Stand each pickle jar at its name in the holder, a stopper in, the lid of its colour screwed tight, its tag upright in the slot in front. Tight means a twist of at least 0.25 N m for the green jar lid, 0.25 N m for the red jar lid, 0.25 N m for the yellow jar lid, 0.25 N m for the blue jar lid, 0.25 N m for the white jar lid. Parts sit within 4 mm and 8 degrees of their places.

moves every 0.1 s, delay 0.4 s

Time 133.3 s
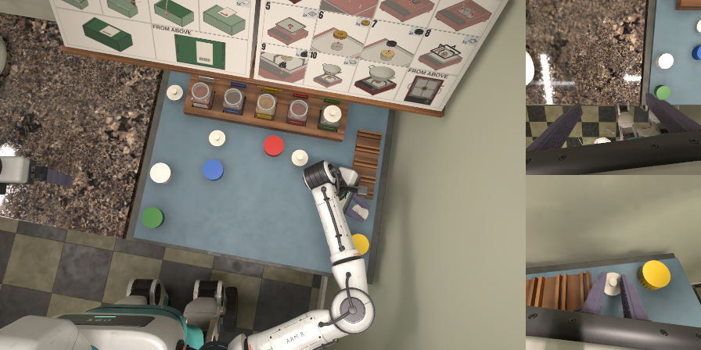C581 R573779265557578472456500410027e548709211 L376721280500600500600500498128e318686243

R501500500500500500500
hold
hold
hold
hold
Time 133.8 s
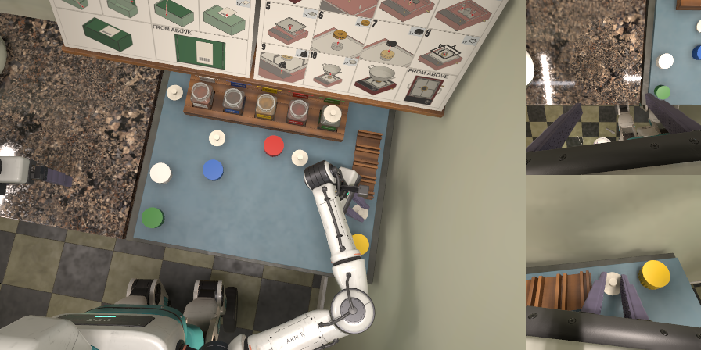C581 R573778265556578472456500410014e548709211 L376721280500600500600500498128e319686243

hold
R499497500
R499492500500499500500
R498483503500496500500
R495475509500491500500e501491494
R486469521500482500500e499487498
R478468531500475500500
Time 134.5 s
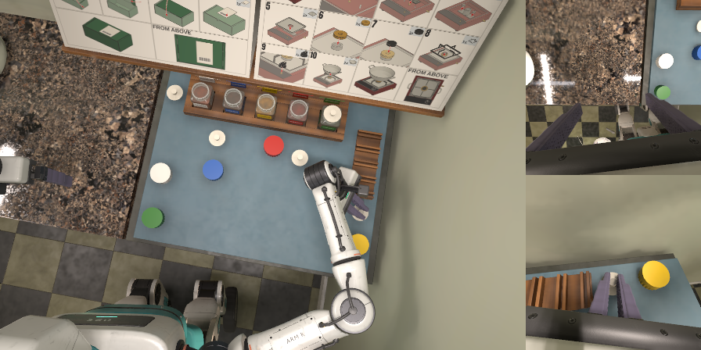C581 R573777265557578473457500410014e548708211 L376721280500600500600500498128e319686243

R474471538500473500500
R472475542500472500500
R471477545500470500500
R470480545500470500500e493488508
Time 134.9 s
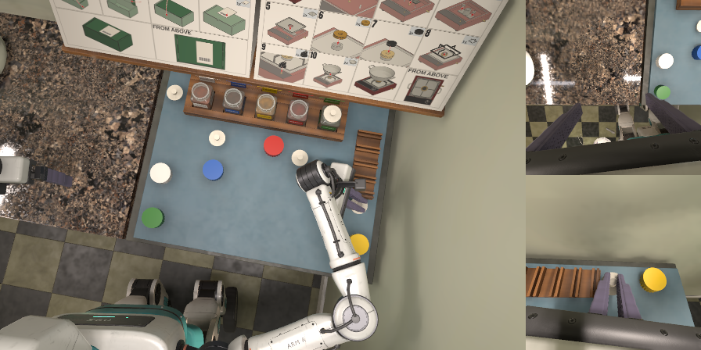C581 R567764273561578488481500402014e548704210 L376721280500600500600500498128e319686243

R470484547500470500500
R469487548500470500500
R469489549501469500500
R470492549501469500500
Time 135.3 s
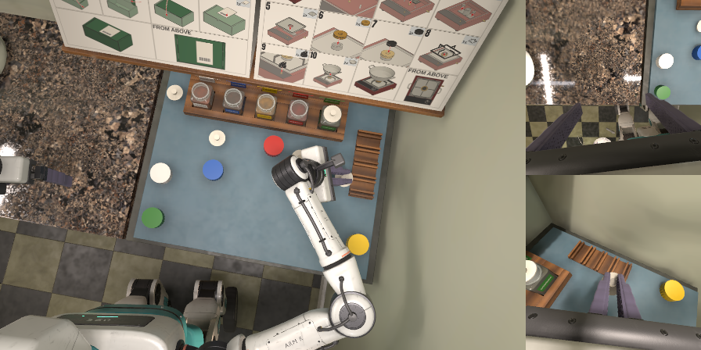C581 R555754292561578515525499403014e545699214 L376721280500600500600500498128e319686243

R470495549501469500500e493497510
R471498549501470501500e492498512
R475500544501473501500e493502512
R480503536501477500500e494505511
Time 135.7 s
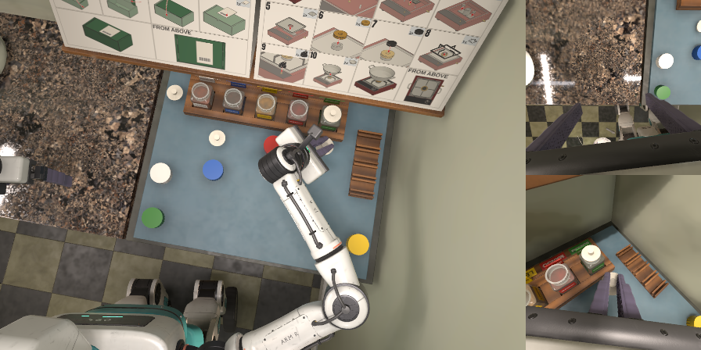C581 R539749316545578543571499429014e542698219 L376721280500600500600500498128e319686243

R487504525501485500500e495504508
R493503515501493501500
R498502507
R499501502500499500500
